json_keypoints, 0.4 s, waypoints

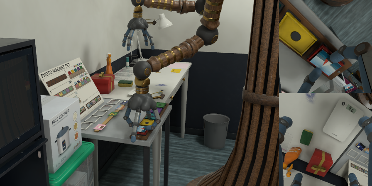R 745 -177 302, 0 0 -100, 0 100 0, 195, tips 0 -110 179, 109 0 179, 0 109 179, -109 0 179. L 361 399 25, 0 0 -100, -96 -27 0, 35, tips 0 28 163, 137 0 165, 0 -27 163, -137 0 165. Base. Camera -343 1548 631, 50 -81 -30, -85 -53 0
{"right": {"points": [744.9, -176.9, 422.3, 744.6, -284.4, 302.1, 744.7, -69.0, 302.4], "thumb": [0.0, -109.6, 178.9], "index": [109.4, 0.0, 179.0], "middle": [0.0, 109.4, 179.0], "ring": [-109.4, 0.0, 179.0]}, "left": {"points": [360.4, 399.1, 145.4, 334.3, 391.4, 25.3, 387.5, 406.4, 25.5], "thumb": [0.0, 27.7, 162.7], "index": [137.2, 0.0, 164.6], "middle": [0.3, -27.2, 162.7], "ring": [-136.5, -0.1, 165.3]}, "base": [0.0, 0.0, 0.000]}

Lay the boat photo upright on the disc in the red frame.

{"right": {"points": [744.7, -176.7, 422.4, 744.6, -284.2, 302.2, 744.7, -68.8, 302.6]}, "left": {"points": [360.2, 398.9, 143.0, 335.2, 391.6, 22.9, 386.4, 405.9, 23.2], "thumb": [0.0, 26.8, 162.3], "index": [136.9, 0.0, 164.8], "middle": [0.3, -25.5, 161.9], "ring": [-136.4, -0.1, 165.4]}, "base": [-0.1, 0.0, 0.000]}
